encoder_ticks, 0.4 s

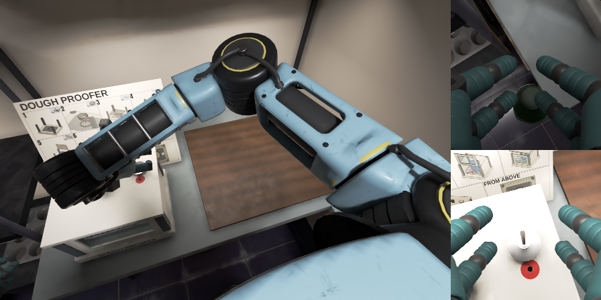R joints 96 2 -108 94 -123 97 34, 511 -5 228, 61 -36 -71, -50 -87 0, 55, tips 18 -36 131, 19 35 131, -19 36 131, -19 -36 131. L joints 6 79 -29 103 -91 44 -126, 461 364 90, 36 -33 -87, -71 -70 -3, 16, tips 19 16 131, 19 -16 131, -19 -16 131, -19 16 131. Torso joints 865. Base. Head -32 52. Camera 118 -37 659, 53 -33 -78, -52 -85 0
3143,2072,822,3114,650,3150,2432,55,18,-36,131,19,35,131,-19,36,131,-19,-36,131,2113,2948,1721,3220,1017,2554,618,16,19,16,131,19,-16,131,-19,-16,131,-19,16,131,865,0,0,2048,1689,2636

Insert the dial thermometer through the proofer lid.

3135,2068,815,3088,645,3141,2429,55,18,-36,131,19,36,131,-19,36,131,-19,-36,131,2113,2948,1721,3220,1018,2553,618,16,19,16,131,19,-16,131,-19,-16,131,-19,17,131,865,0,0,2048,1690,2635
